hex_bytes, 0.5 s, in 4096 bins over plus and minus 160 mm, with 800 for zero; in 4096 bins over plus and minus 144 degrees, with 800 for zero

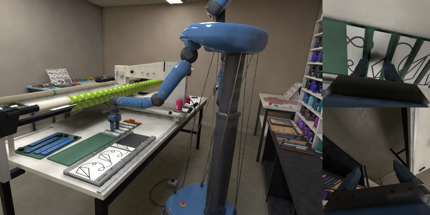R 604 359 1959, 9 91 41, -74 -21 64, 94. L -323 552 1398, 0 100 0, 40 0 92, 46. Base. Camera 1422, 1 25 97, 100 -5 0

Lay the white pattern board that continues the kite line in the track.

800800800800800800000801802806800800800ABC800800800
